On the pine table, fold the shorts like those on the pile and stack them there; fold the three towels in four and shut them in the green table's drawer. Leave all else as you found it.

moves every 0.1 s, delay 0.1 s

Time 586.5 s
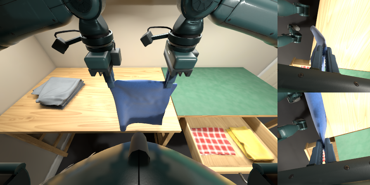C545 R526555312500600507501493600007e598518298 L477554313500600508501492600009e405518299 E500545

B467468501
B470471501
B474475501
L499500501499500500500 B479480501
B484484501
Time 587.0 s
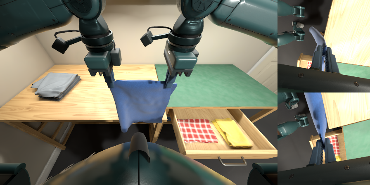C545 R526555313500600507501493600007e598518298 L477554313500600507500493600009e405518299 E500545

B489490501
B495495500
B499498500
B501497500
B500493500
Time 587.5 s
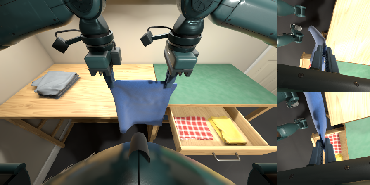C545 R526555312500600507501493600007e598518298 L477554313500600507500493600009e405518299 E500545

B499489500
B499485500
B499482500
B499480500
B499477500
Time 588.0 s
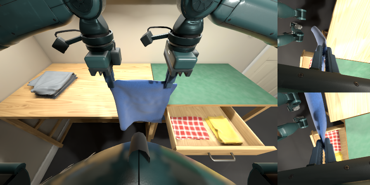C545 R526555312500600507501493600007e598518298 L477554313500600507500493600009e405518299 E500545

B499474500
B499472500
B499470500
B499468500
B499466500
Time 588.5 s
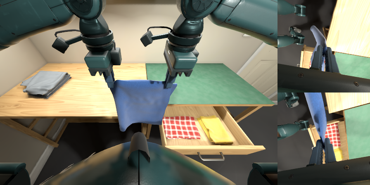C545 R526555312500600507501493600007e598518298 L477554313500600507500493600009e405518299 E500545

B498465501
B498464501
B499463500
B499462500
B499462500
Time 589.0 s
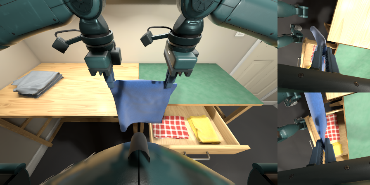C545 R526555312500600507501493600007e598518298 L477554313500600507501493600009e405518299 E500545

B498462500
B498463500
B499463500
B499464500
B499465501
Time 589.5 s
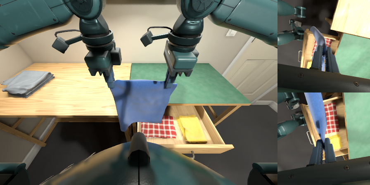C545 R526555312500600507501493600007e598518298 L477554313500600507500493600009e405518299 E500545

B498466501
B498468500
B499471500
B499473500
B499475500
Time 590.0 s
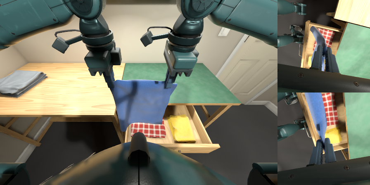C545 R526555312500600507501493600007e598518298 L477554313500600507500493600009e405518299 E500545

B499477500
B500480500
B500484500
B499487500
B499490500
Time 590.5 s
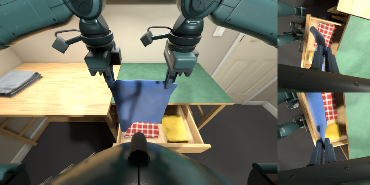C545 R526555312500600507501493600007e598518298 L477554313500600507500493600009e405518299 E500545

B500493500
B500496500
hold
hold
hold
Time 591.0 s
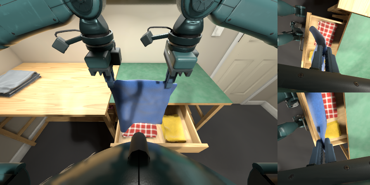C545 R526555312500600507501493600007e598518298 L477554313500600507501493600009e405518299 E500545

hold
hold
hold
hold
hold
hold
